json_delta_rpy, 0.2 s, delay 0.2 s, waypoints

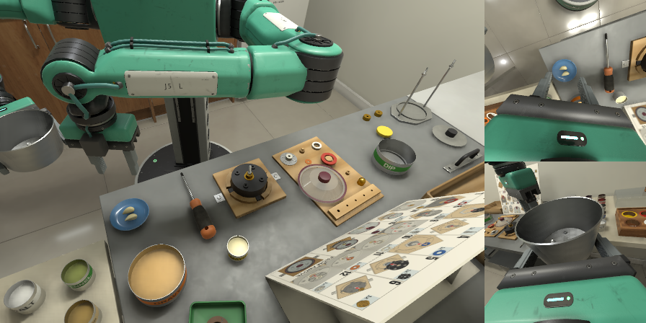R 537 -170 142, 63 73 -26, 76 -65 -1, 105. L 557 -1 132, 0 0 -100, -2 100 0, 54. Base. Camera 905 233 550, -67 3 -74, -2 100 6

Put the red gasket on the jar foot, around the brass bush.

{"right": {"position": {"x": -0.8, "y": -0.6, "z": 0.1}, "rotation": {"roll": -0.3, "pitch": 0.1, "yaw": -0.1}, "grip": 0.90}, "left": {"position": {"x": -0.1, "y": 0.2, "z": 0.0}, "rotation": {"roll": 0.0, "pitch": 0.3, "yaw": -0.4}}, "base": {"forward": 0.0, "left": 0.0, "turn_left": 0.5}}
